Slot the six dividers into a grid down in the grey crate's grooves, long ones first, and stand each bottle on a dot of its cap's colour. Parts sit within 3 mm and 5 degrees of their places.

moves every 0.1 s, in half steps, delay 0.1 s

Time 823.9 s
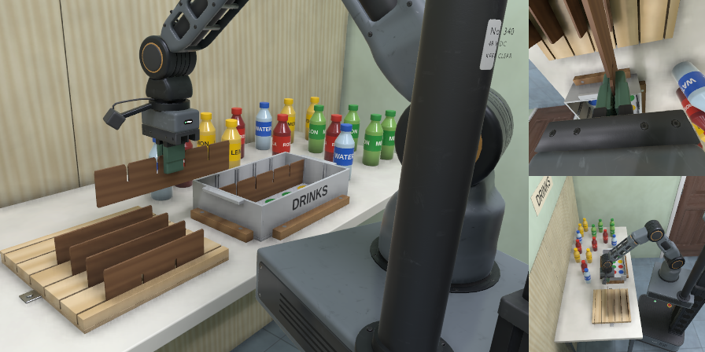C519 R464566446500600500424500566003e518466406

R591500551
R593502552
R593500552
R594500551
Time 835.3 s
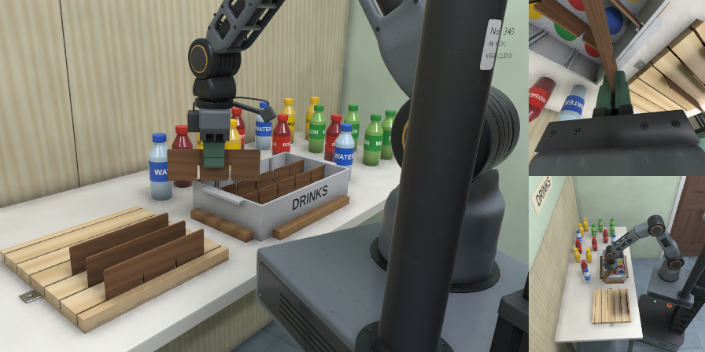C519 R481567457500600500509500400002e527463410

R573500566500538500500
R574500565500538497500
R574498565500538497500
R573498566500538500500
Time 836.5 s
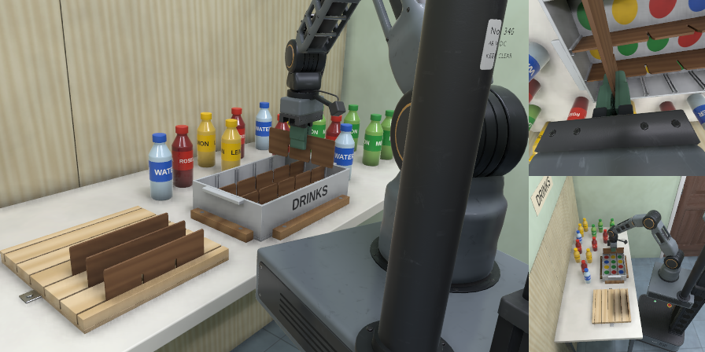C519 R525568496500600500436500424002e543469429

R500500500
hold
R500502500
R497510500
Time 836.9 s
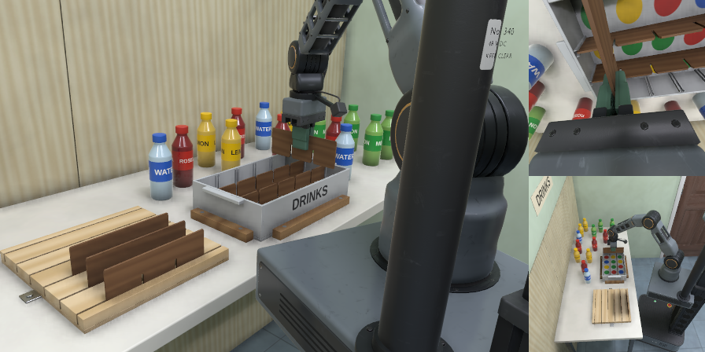C519 R525568497500600500435500424002e543470429

R497520500501500501500
R497524500
R500526500
R500532500
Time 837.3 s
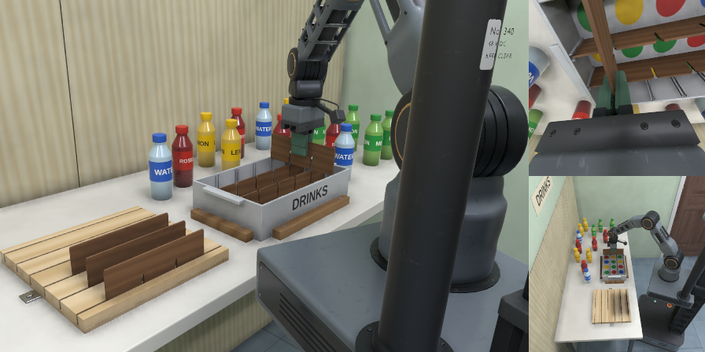C519 R525572497500600501435500424002e542471431

R500542500
R500550500
R500556500
R500546500
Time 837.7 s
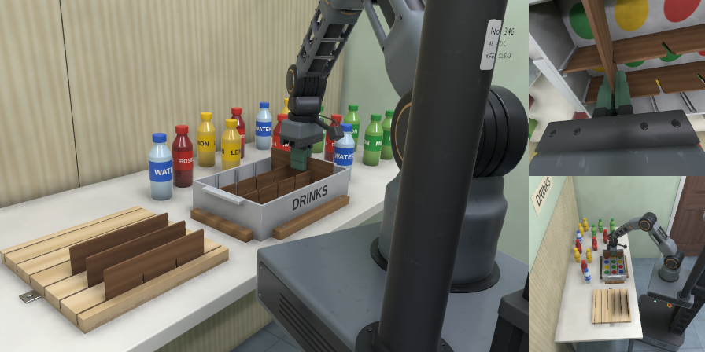C519 R525582497500600501435500424003e541475434

R500532500500500500512
R500516500
hold
hold
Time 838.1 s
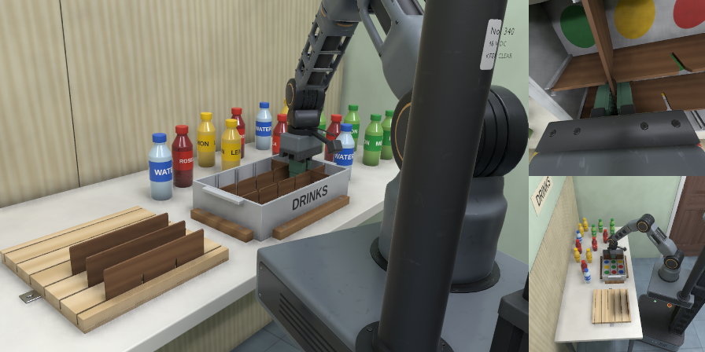C519 R525588497500600500435500424010e541479438

hold
hold
R500482500500500500518
R500462500
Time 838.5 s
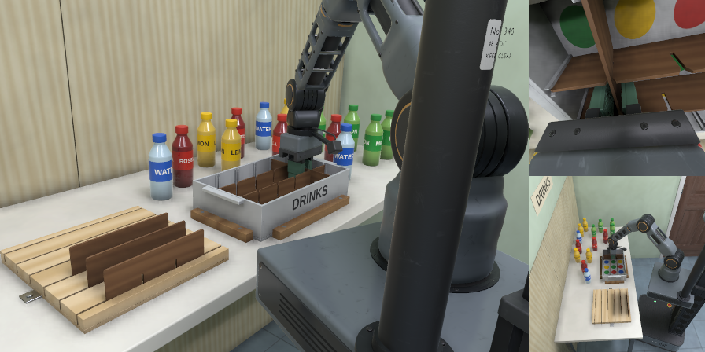C519 R525588497500600500435500424019e540479438

R500444500
R497440497
R483450483500492500500
R468466464500482500500
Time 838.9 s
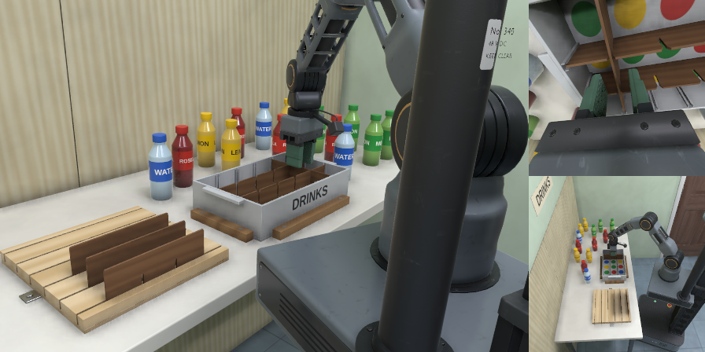C519 R524576496500600501435500424033e542474433

R451482447500472500500
R440492435500464500500
R435498430500462500500
R433502428500462500500
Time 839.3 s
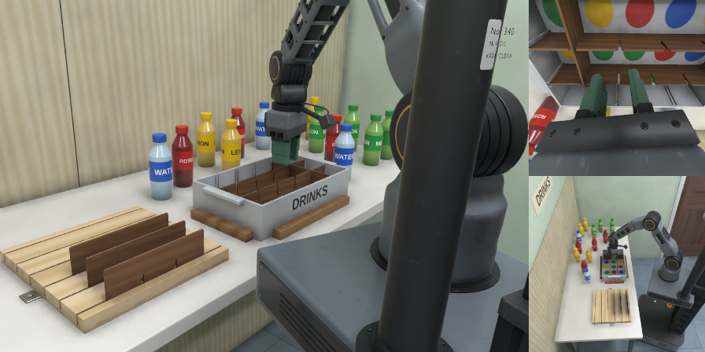C519 R514573485500600501454501411033e538468425

R433502428500462500500
R433502428500462500500
R433502428497462500500
R433502428497462500500
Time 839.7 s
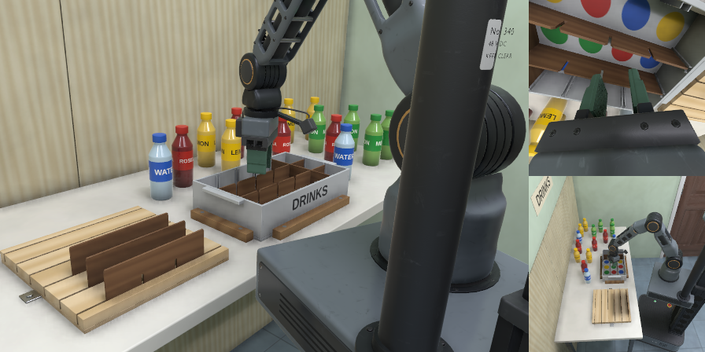C519 R498573467500600501484501401033e531464416

R433502428500462500500
R433500428500462500500
R433500428499462501500
R435502430499462501500
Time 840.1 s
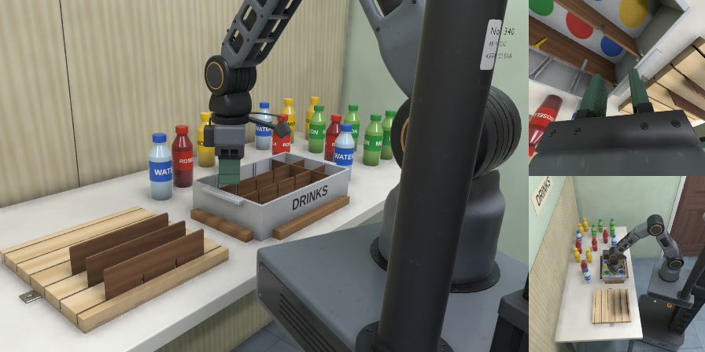C519 R485573454500600501509501400033e527463411

R435502430500462500500
R433502428500462500500
R433502428500462500500
R435502430499462501500
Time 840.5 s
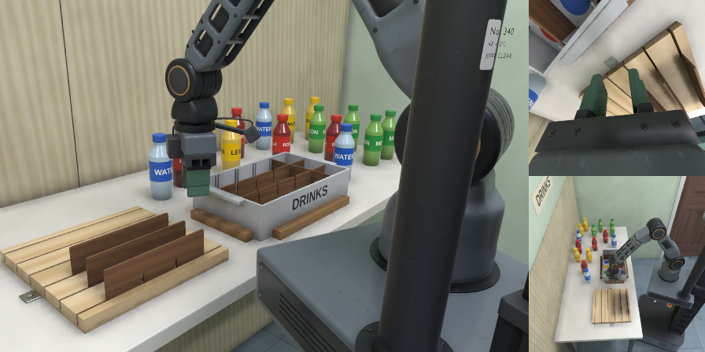C519 R471574438500600501536501407033e521464405

R435500430499462501500
R433500428500462500500
R435502430500462500500
R440506433499464501500
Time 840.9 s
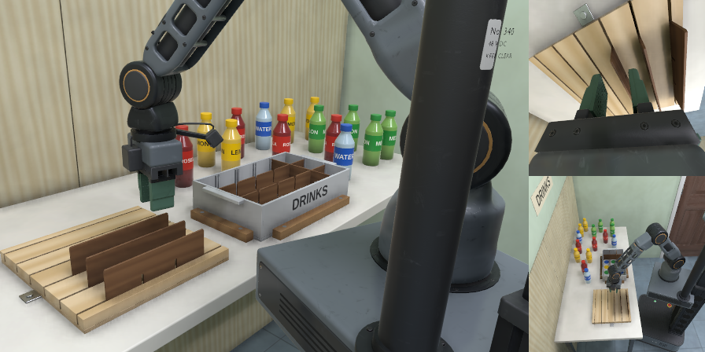C519 R457574423500600501561501421033e514465398

R451510447499470501500
R465512461500480500500
R482508481500490500500
R494504494
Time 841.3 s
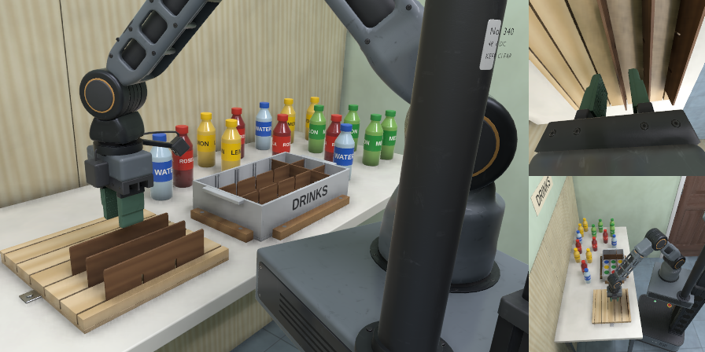C519 R447576412500600501575500434033e508469394

hold
hold
R500522500500500500484
R500544500
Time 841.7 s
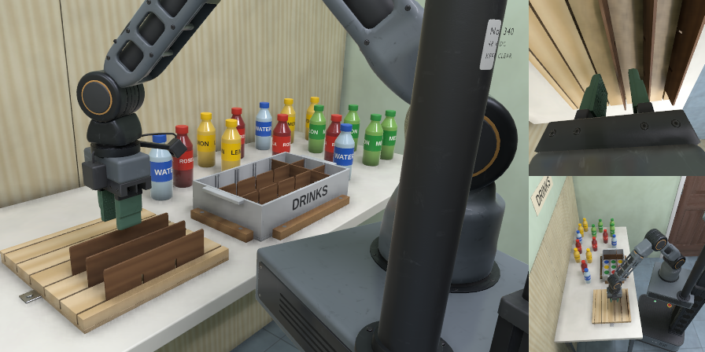C519 R447577412500600501575501434033e507469394

R500554500
R500546500
R500528500
R500510500
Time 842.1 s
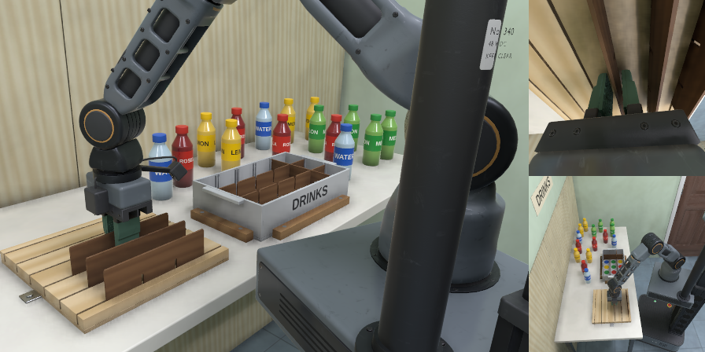C519 R447587412500600501576500435017e502474395

hold
R503500500499500501484
hold
hold
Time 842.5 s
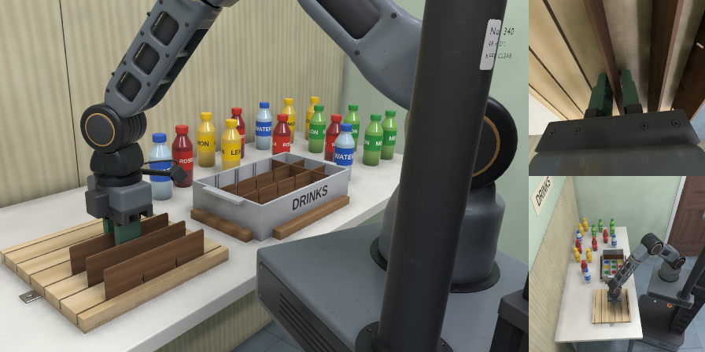C519 R447588412500600500576500435015e502475395

hold
hold
hold
R499496501
R499474501
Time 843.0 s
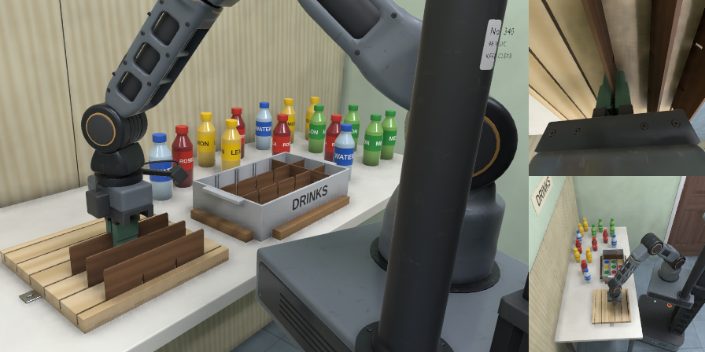C519 R447588412500600500576500435002e502475395

R501450504500502500500
R514440517500510500500
R531444534500522500500
R547456549500530500500
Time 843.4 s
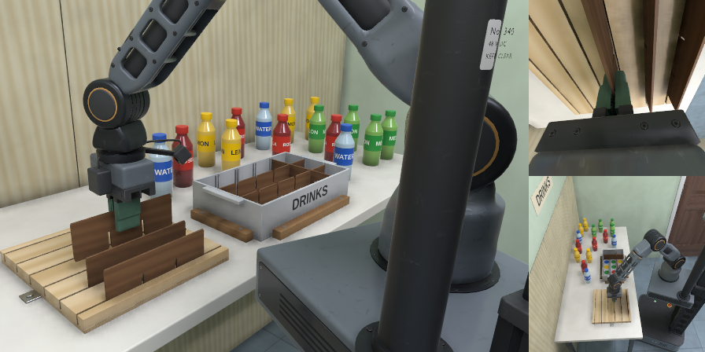C519 R449578415500600500572500431002e506470395

R556464557500534500500
R558472560501538499500
R557476562501538499500
R557482562500538500500
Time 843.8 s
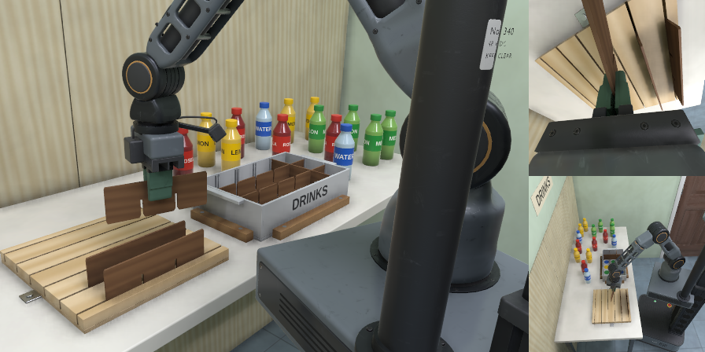C519 R461570427500600500552501414002e516464398

R557486562500538500500
R558490560499538499500
R558492563501538499500
R558494563501538499500
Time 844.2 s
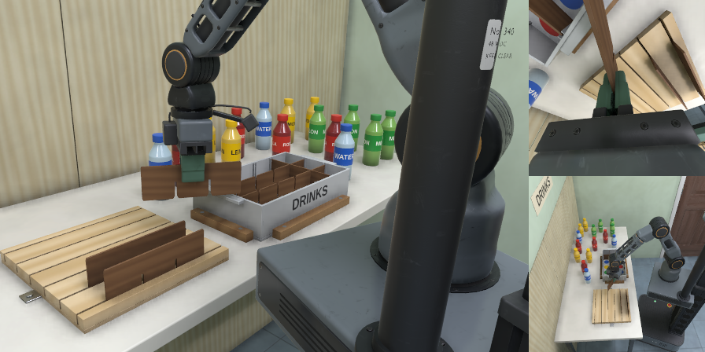C519 R473568440500600500526500403002e523461402

R557496562500538500500
R556498560500538500500
R557500562501538499500
R558498563501538499500
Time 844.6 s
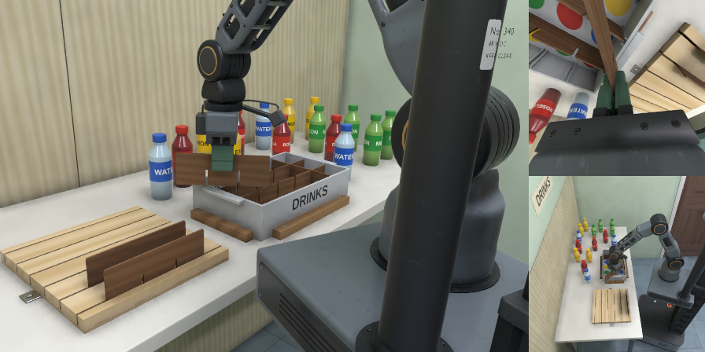C519 R485567453500600500497500400002e529461407

R558498560500538500500
R558500560500538500500
R557500562500536500500
R557498562500536500500
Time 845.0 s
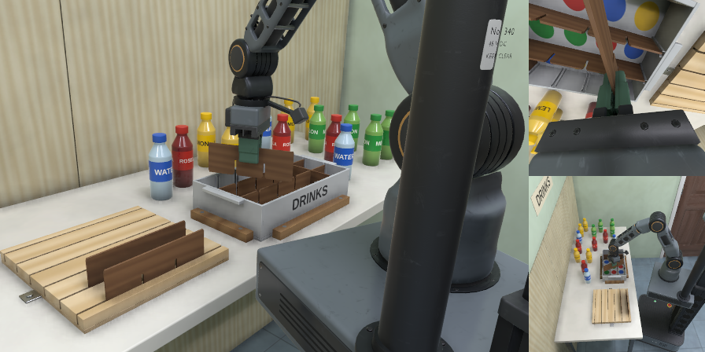C519 R498567466500600500469500405002e533461412

R557498562501538499500
R557500562501538499500
R553504557500536500500
R543508547500528500500
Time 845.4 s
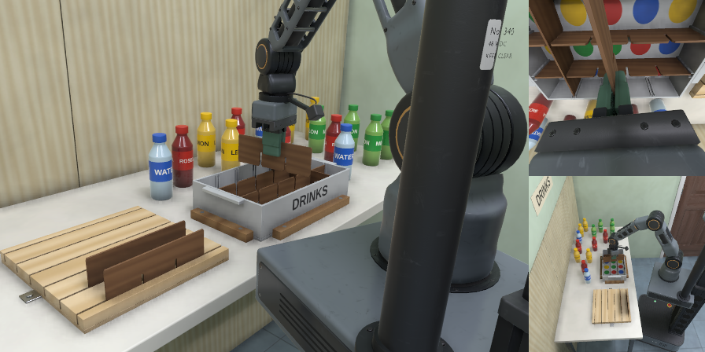C519 R510567480500600500444500417002e537464418

R531512532500520500500
R515508516
R506502506501504499500
hold
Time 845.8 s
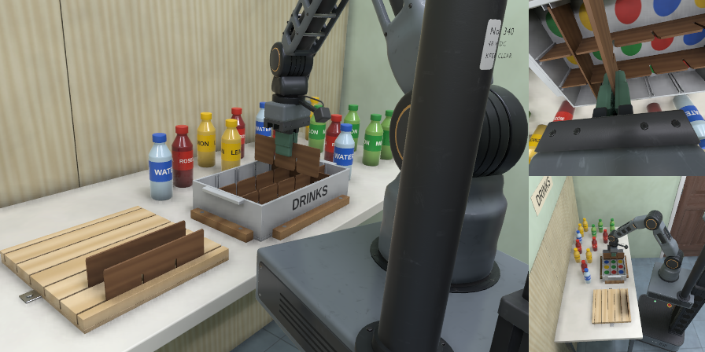C519 R515569486500600500435500424002e539466423

R499498499500500500500
hold
R500500500
R500502500
R499510501
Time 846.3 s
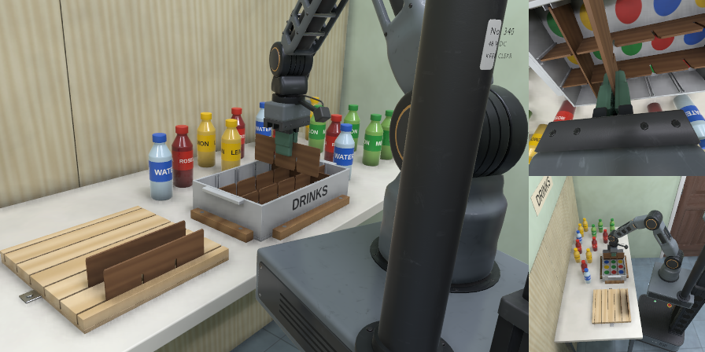C519 R515569485500600500434500425002e539466423

R499518501
R499522501499500501500
R500526500
R500534500
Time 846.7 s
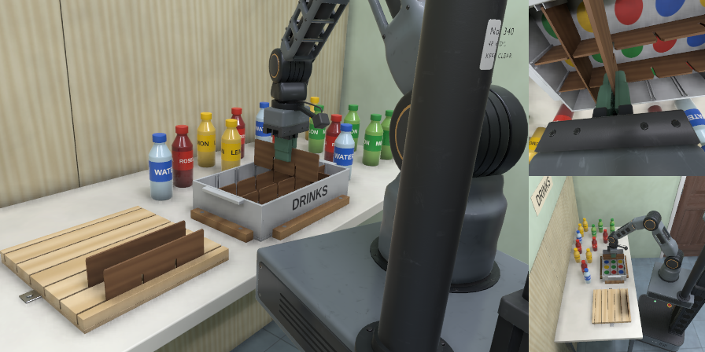C519 R515572486499600500434499425002e539467425

R500544500
R500552500
R500554500
R500544500
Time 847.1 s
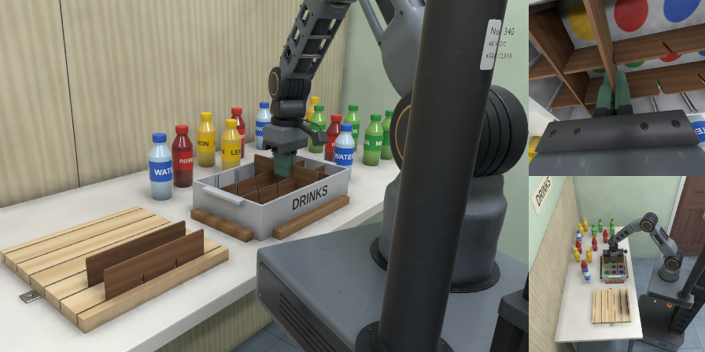C519 R515582486499600499434499425002e537471429

R500530500500500500512
R500514500
hold
hold
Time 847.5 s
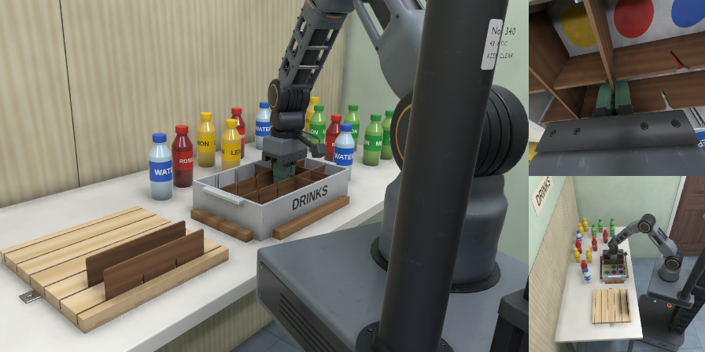C519 R515587486499600500434499425002e536475432

hold
hold
hold
hold
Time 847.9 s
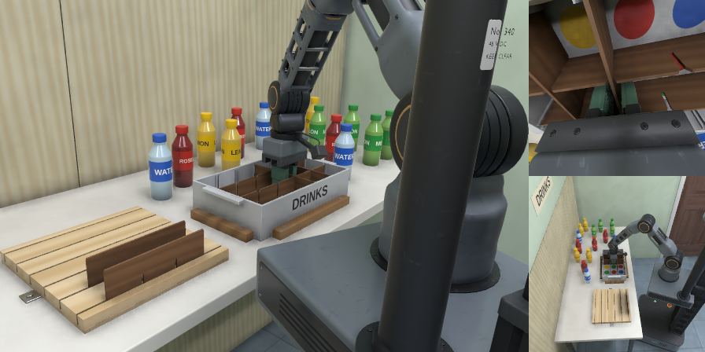C519 R515588486499600499434499425014e536475432

R500482500500500500518
R500462500
R500446500
R497442497500498500500
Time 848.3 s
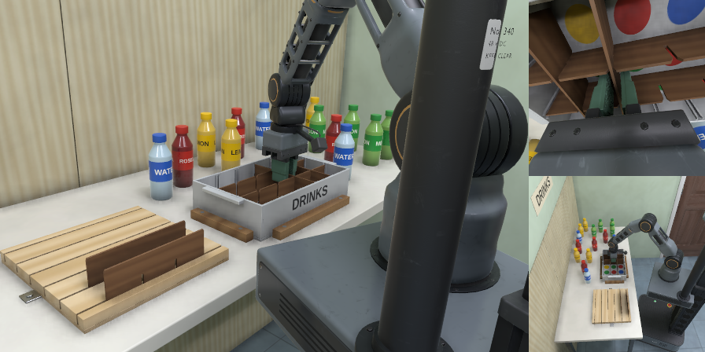C519 R515583486499600499434499425014e536473431

R488452484500490500500
R475466466500480500500
R461482448500472500500
R454492438500466500500
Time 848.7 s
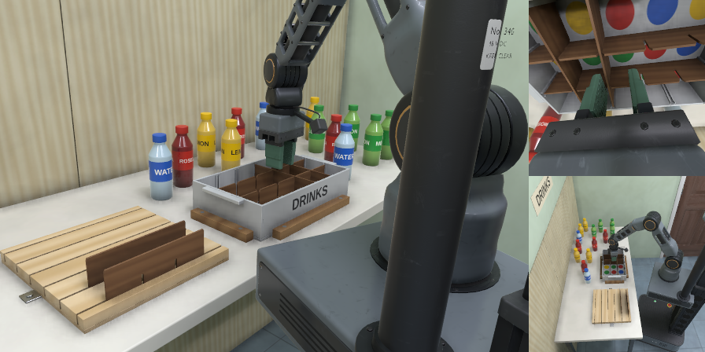C519 R511573481499600500442499418032e537467424

R450498431500462500500
R449500430500460500500
R450500431500462500500
R450502431500462500500
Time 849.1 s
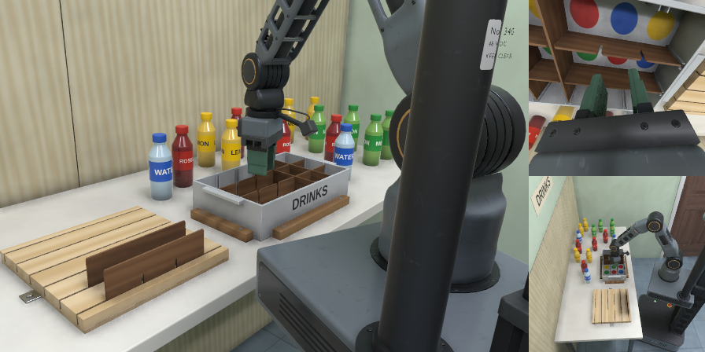C519 R501573466500600500467500406032e534463416

R450502431500462500500
R450502431500462500500
R449502433500462500500
R450502431499462501500
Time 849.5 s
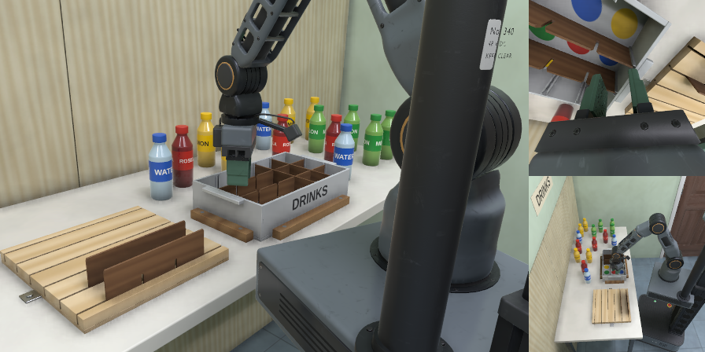C519 R490573452500600501495501400032e530461409

R450502431499462501500
R450502431500462500500
R449502433500462500500
R449500433500462500500
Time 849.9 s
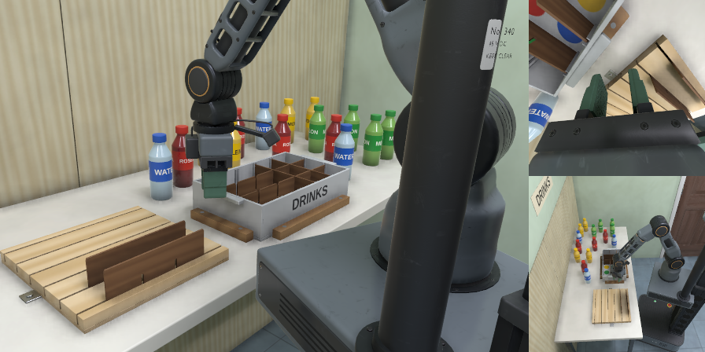C519 R479574437500600501523501403032e525461403

R450500431499462501500
R450502431499462501500
R450502431500462500500
R450502431500462500500
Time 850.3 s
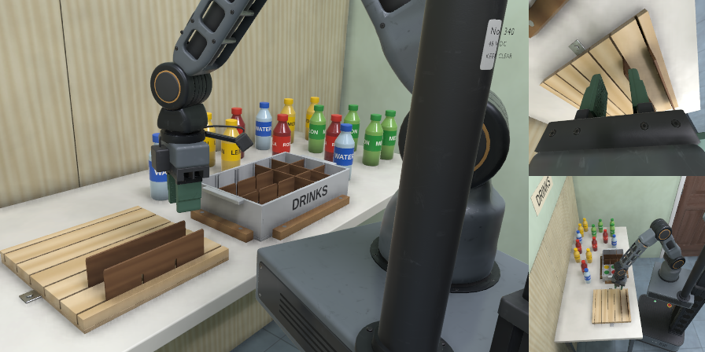C519 R469574422500600501550501413032e521461397

R450504431500462500500
R453506437500464500500
R461510448497472500500
R474512464497480500500
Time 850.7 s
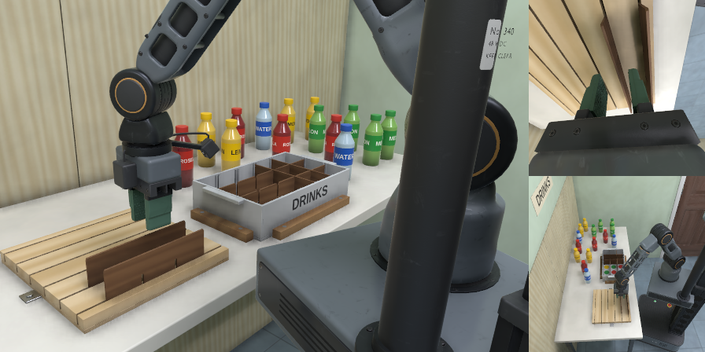C519 R458575408500600501571500430032e515463392

R486508483
hold
hold
hold
